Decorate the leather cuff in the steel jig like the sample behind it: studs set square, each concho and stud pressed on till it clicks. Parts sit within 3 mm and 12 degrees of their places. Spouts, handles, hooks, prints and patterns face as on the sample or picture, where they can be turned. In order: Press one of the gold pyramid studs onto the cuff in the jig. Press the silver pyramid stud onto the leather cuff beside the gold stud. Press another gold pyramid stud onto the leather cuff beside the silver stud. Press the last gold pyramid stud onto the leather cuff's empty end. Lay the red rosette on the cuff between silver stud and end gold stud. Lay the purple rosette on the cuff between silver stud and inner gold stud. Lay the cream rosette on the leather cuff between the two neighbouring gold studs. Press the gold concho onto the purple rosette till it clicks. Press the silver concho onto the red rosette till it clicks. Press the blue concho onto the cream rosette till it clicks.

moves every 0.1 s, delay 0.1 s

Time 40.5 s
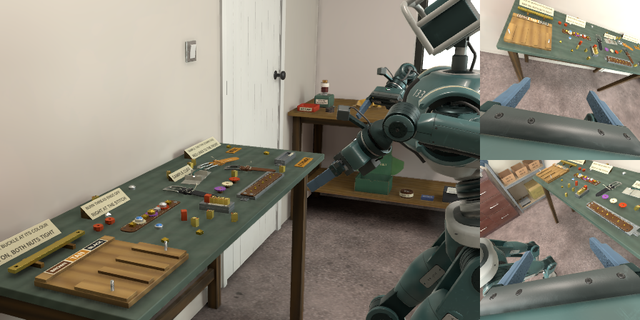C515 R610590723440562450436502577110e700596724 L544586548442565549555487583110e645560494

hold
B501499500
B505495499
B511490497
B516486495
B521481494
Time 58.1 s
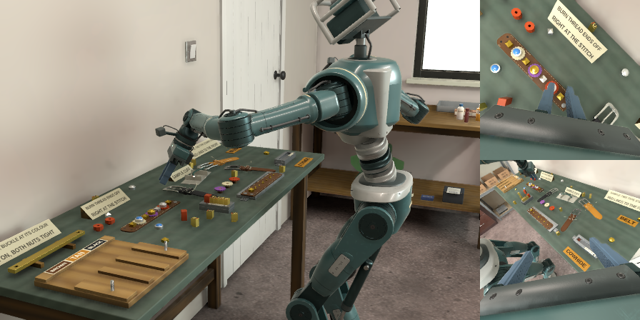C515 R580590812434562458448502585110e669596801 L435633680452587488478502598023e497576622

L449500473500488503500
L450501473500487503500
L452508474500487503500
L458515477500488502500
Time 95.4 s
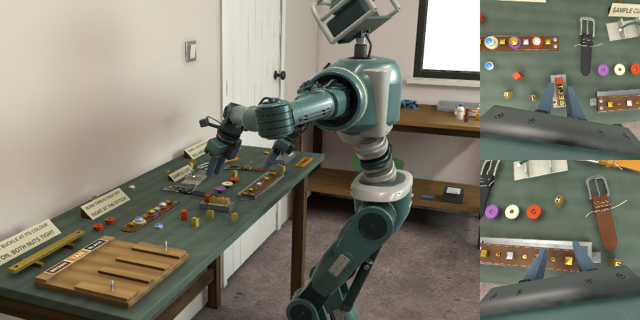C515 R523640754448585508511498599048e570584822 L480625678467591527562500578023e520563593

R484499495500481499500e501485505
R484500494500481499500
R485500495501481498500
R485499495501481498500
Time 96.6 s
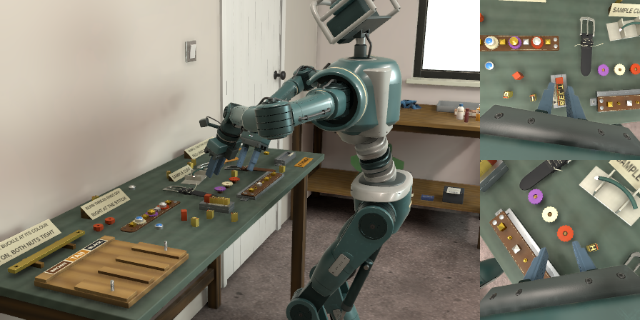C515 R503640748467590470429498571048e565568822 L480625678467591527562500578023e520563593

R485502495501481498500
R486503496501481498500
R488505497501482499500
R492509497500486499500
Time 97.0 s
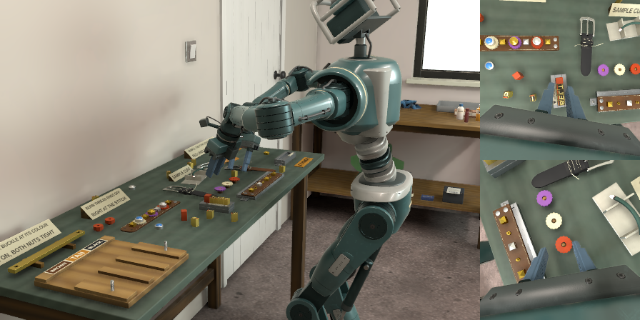C515 R497642746479591464413500549048e560569817 L480625678467591527562500578023e520563593

R496511498500491500500
R499509500
R500505501
hold
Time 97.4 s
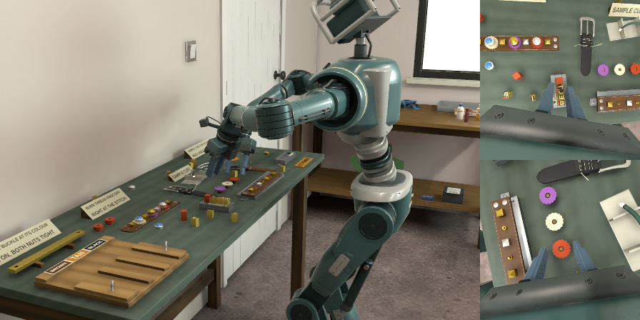C515 R496645746482591462409500542048e558572816 L480625678467591527562500578023e520563593

R500501500
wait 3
R500502500
R499505500
R498508499
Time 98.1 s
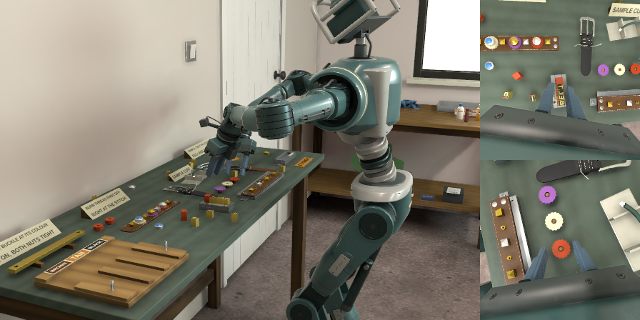C515 R496646746482591463409500542048e558572816 L480625678467591527562500578023e520563593

R498509498
R499508498
R499505498
hold
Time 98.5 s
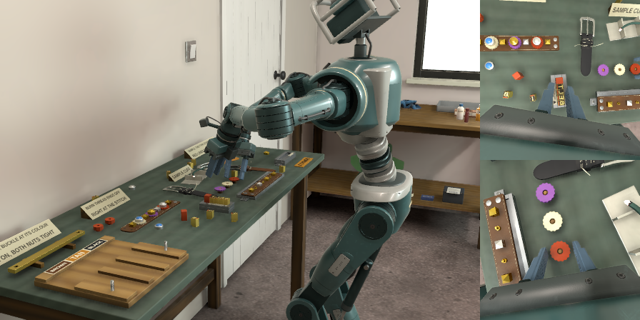C515 R495649745482591462409500542048e558574814 L480625678467591527562500578023e520563593

hold
R500500500500500500489
hold
hold
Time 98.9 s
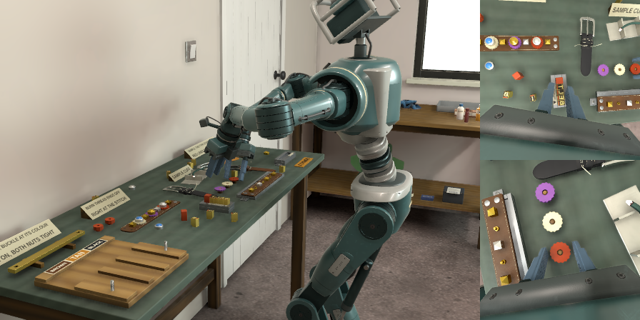C515 R495649745482591463409500542043e557574814 L480625678467591527562500578023e520563593

R500500500500500500497
R500500500500500500490
hold
R500500500500500500507
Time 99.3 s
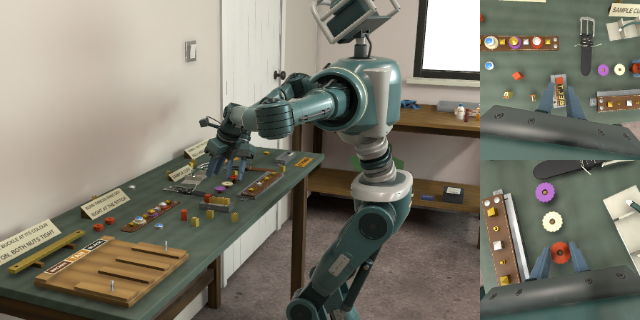C515 R495649745482591463409500542028e557574814 L480625678467591527562500578023e520563593

hold
hold
hold
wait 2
R500496500
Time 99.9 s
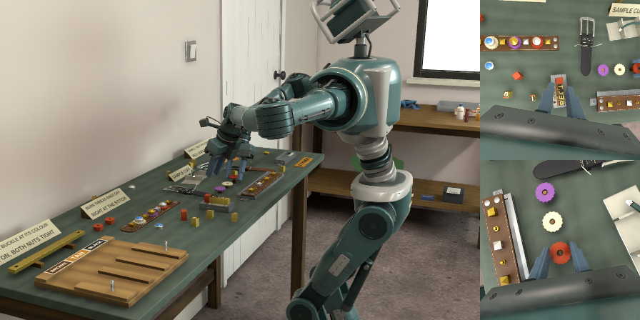C515 R495649745482591463409500542038e557574814 L480625678467591527562500578023e520563593

R501491499e499491501
R504484495
R508479488
R515482477500499499500
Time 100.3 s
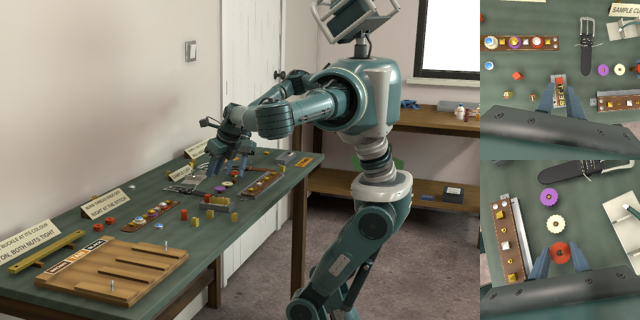C515 R497643743482591462409500542038e557570815 L480625678467591527562499578023e520563593

R521489466
R525495460
R526499459500499500500
R526502460
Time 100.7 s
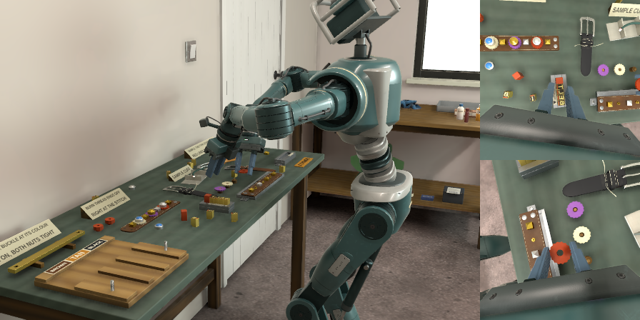C515 R505640729483591462409500542038e554568812 L480625678467591527562500578023e520563593

R523505464
R515508476
R507511488
R502509497
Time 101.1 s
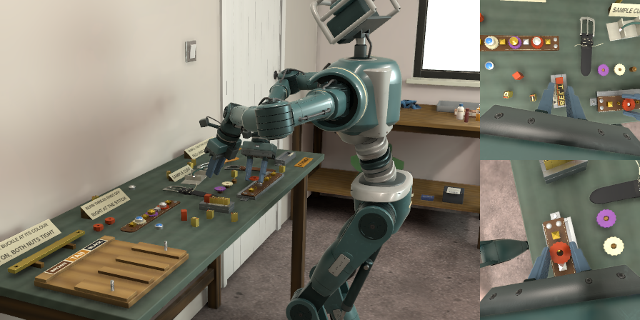C515 R513643716483591462409500541038e548570804 L480625678467591527562500578023e520563593

R501506500
hold
hold
hold
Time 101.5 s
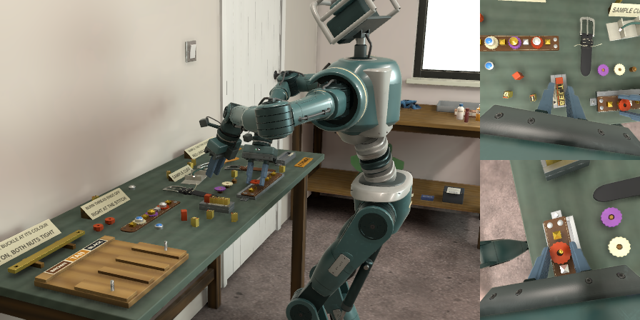C515 R513645716483591462409500541038e548571804 L480625678467591527562500578023e520563593

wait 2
R500502500
R500505501
R501506501
R500505500
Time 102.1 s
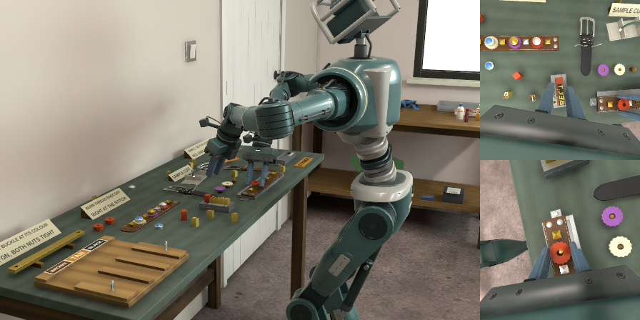C515 R513646716483591462409500541038e548572804 L480625678467591527562500578023e520563593

R500503500
R500502500
hold
hold
